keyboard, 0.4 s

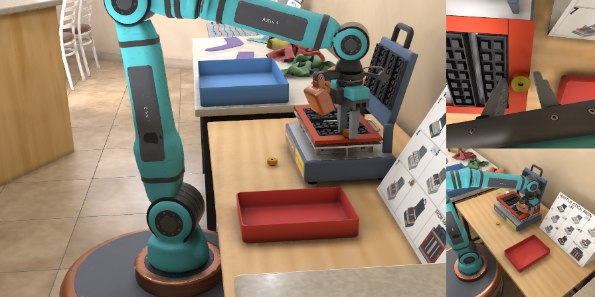R 295 498 1430, 0 100 0, 33 0 -94, 42. Camera 639, -1 35 94, 100 3 0

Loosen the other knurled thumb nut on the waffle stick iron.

> w1 x40
